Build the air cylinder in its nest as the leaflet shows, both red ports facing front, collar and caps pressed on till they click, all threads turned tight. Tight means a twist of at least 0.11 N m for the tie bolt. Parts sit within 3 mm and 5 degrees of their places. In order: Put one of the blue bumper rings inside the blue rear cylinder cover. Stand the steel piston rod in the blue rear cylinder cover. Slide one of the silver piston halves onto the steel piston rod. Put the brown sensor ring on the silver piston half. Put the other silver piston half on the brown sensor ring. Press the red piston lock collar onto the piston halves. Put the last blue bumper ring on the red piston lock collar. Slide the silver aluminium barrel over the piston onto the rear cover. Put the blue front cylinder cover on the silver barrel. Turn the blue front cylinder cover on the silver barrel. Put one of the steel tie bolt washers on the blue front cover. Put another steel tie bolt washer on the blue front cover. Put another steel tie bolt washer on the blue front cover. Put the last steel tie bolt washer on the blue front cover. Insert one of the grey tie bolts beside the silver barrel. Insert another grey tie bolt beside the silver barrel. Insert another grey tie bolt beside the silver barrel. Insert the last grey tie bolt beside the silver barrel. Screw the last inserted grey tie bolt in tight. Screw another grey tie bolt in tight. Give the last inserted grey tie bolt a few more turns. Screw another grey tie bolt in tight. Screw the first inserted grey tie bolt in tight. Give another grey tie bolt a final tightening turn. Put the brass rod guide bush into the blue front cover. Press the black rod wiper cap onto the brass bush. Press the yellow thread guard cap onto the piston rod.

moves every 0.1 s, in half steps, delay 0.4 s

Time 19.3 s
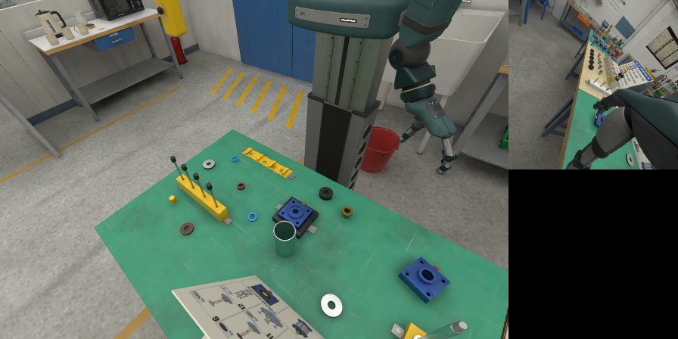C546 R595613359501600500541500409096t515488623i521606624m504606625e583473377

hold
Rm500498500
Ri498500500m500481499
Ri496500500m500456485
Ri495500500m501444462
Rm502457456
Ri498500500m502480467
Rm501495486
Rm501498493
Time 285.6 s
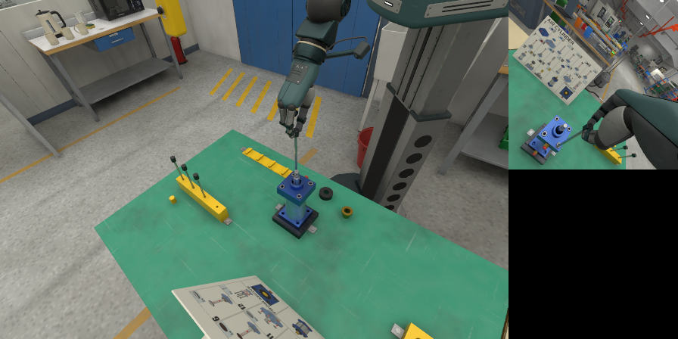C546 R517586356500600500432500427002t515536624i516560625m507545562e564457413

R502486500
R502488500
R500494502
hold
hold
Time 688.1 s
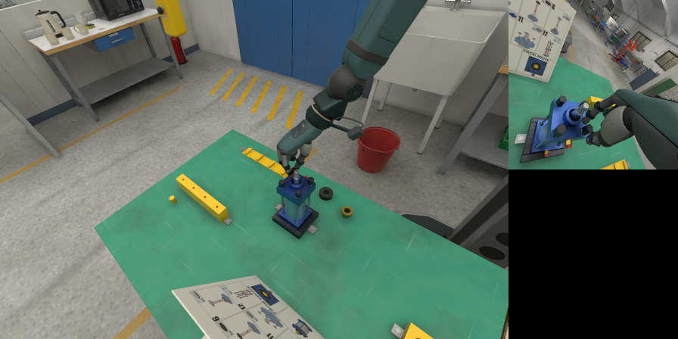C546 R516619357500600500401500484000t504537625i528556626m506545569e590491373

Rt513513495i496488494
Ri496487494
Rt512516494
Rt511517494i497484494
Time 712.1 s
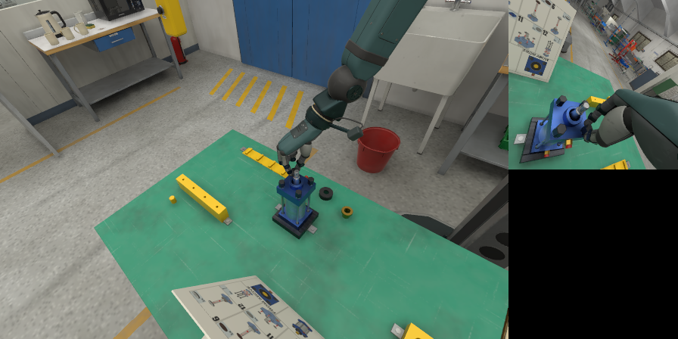C546 R516619357500600500401500484000t510536625i522556626m506545569e589491373

Rt503496500i497505500
Rt501496500i498505500
Rt496497500i503503500
Rt490501500i509500500
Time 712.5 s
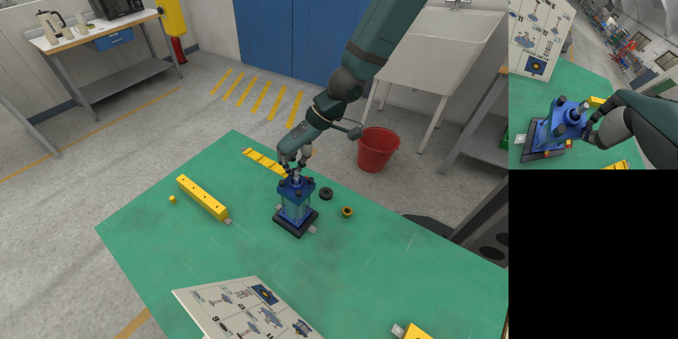C546 R516619357500600500401500484002t514535624i518558626m506545569e589491373

Rt487505500i512496500
Rt490507499i510493499
Rt498509499i503491498
Rt507512499i496487497
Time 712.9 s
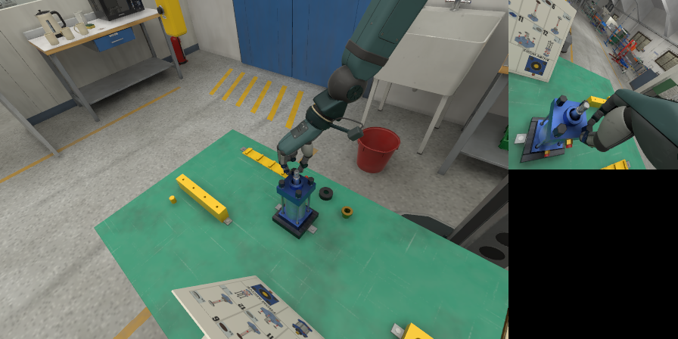C546 R517619357500600500401500484008t516531625i516562626m506545569e589491373

Rt513514497i493484495
Rt514509499i494489497
Rt514509498i495490496
Rt513509497i494489495
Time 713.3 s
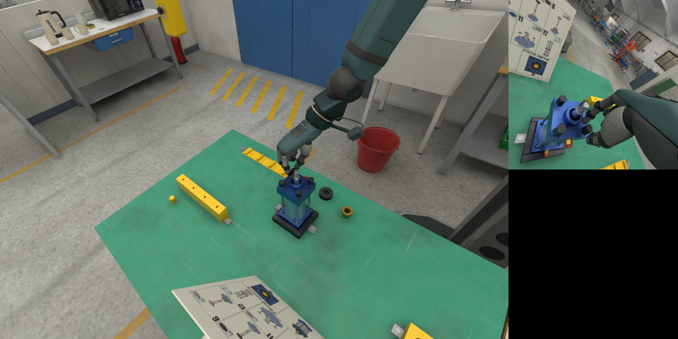C546 R516619357500600500401500484000t504537624i528556626m506545569e589491373

Rt513512496
Rt513514495i496487494
Rt512516494
Rt511517493i498485493
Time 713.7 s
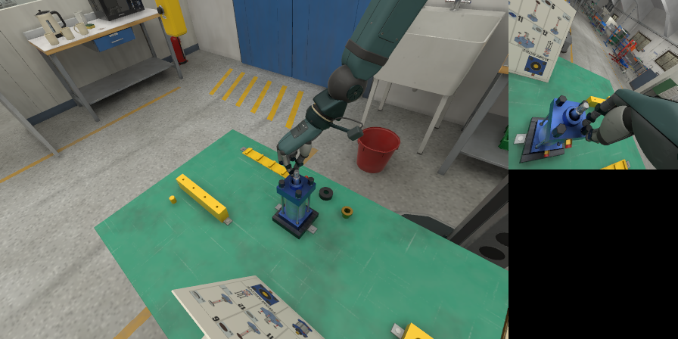C546 R516619357500600500401500484000t507539625i525554626m506545569e589491373

Ri498484493
Ri498483493
Rt506499500i497501500
Rt505497500i498504500
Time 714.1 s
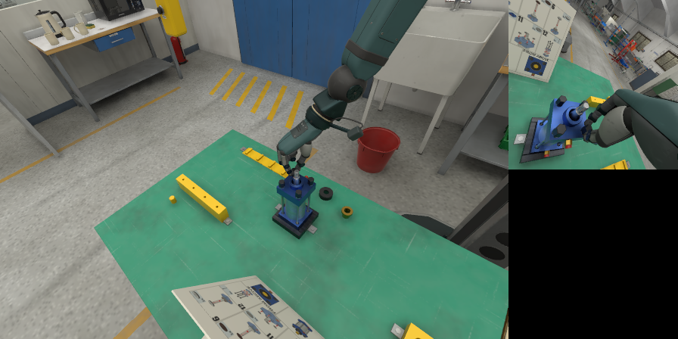C546 R516619357500600500401500484000t511536625i521557626m506545569e589491373

Rt503496500i499505500
Rt498497500i502503500
Rt492499500i507501500
Rt487503500i511497500
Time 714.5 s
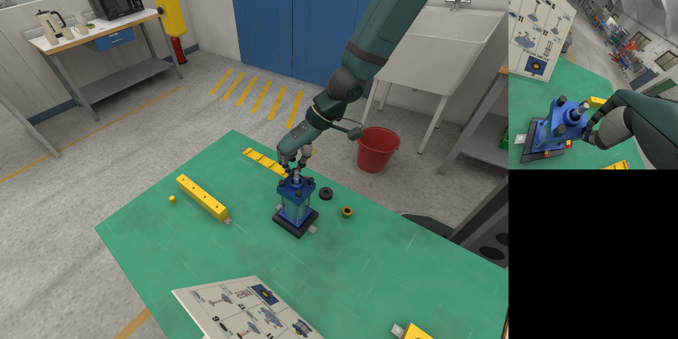C546 R516619357500600500401500484002t515534625i516558626m506545569e589491373

R500500500t488506500i511495500
Rt495508499i506493499
Rt504511499i498489498
Rt511514497i493485495
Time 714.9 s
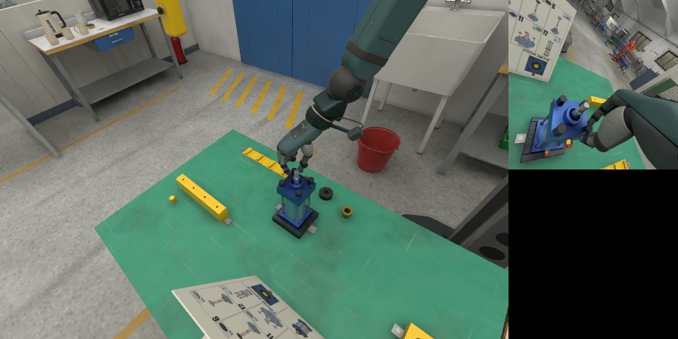C546 R517619357500600500401500484008t516531625i516562626m506545569e589491373

Rt512514497i493485495
Rt513509498i495490496
Rt514509498
Rt514511497i496489495
